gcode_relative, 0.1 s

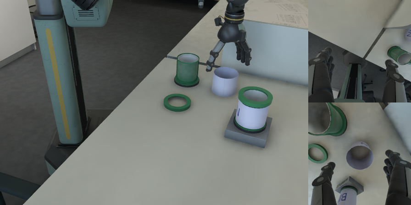R 554 -360 110, -1 0 -100, 89 45 -1, 125, tips 0 -72 145, 23 71 147, 0 71 147, -23 70 147. L 483 -47 235, 0 0 -100, 0 -100 0, 126, tips 0 76 145, 23 -74 147, 0 -74 147, -23 -74 147. Camera 306 -1345 622, 0 82 -57, 100 0 0

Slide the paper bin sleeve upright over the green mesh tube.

T1 G91 G1 X0.0 Y0.0 Z0.0 A0.0 B0.0 C0.0 S125.1
